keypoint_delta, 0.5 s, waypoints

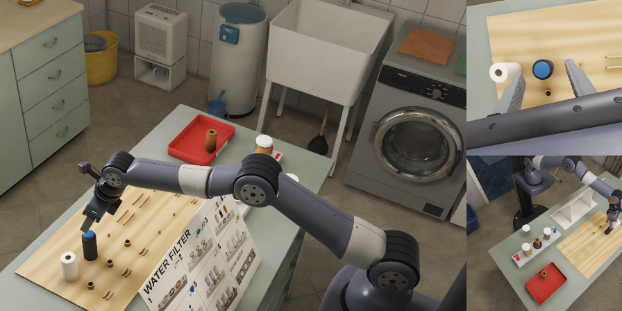R -270 1044 952, -39 92 10, 26 0 97, 58. Base. Camera 1198, 7 64 77, 99 -10 0

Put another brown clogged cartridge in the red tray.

R636434593492501533530499517 B500500500
